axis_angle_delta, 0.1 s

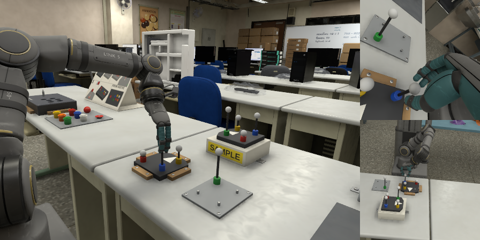R 414 24 86, 0 0 -100, -44 -90 0, 27, tips 12 20 104, 18 59 106, 3 59 105. Base. Camera 34 -434 326, 67 69 -28, 72 -69 2

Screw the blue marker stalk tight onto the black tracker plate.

position: 0.1 0.0 0.1; rotation: 0.00 0.00 1.00 20.5; gripper: 2.7; thumb: 0.0 0.0 0.0; index: 0.0 -0.1 0.0; middle: 0.0 0.0 0.0
base: 0.0 0.0 0.0
